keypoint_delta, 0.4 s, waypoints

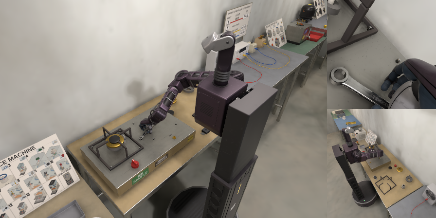R -106 945 1001, 0 100 0, -80 0 60, 14, tips 14 20 92, 14 57 92, 5 37 62, -9 34 55, -18 33 50. Base. Camera 1030, 0 61 79, 100 0 0

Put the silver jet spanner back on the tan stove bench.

R484500514492501499508500503t501503498i500500500m500500500r500500500l500500499 B500500500
